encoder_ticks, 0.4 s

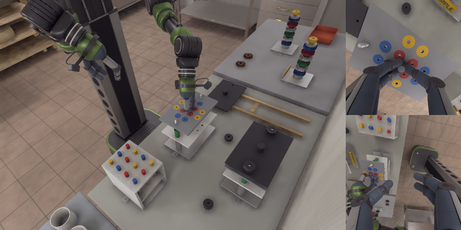R joints 30 -3 135 39 -103 158, 403 -295 398, -2 25 -97, -96 -27 -5, 44, tips 0 -31 145, 12 30 147, -12 30 147. L joints -31 26 64 21 -57 144, 578 -112 198, 0 4 -100, 49 -87 -4, 4, tips 0 10 143, 12 -11 145, -12 -11 145. Torso joints 825. Base. Camera 952 -577 800, -49 48 -73, 77 64 -9
2389,2010,3588,2495,879,3848,44,0,-31,145,12,30,147,-12,30,147,1693,2342,2771,2282,1404,3682,4,0,10,143,12,-11,145,-12,-11,145,825,0,0,2048

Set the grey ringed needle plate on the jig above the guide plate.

2389,2010,3588,2495,879,3848,44,0,-31,145,12,30,147,-12,30,147,1694,2351,2713,2294,1449,3659,0,0,1,139,12,-1,141,-12,-2,141,825,0,0,2048
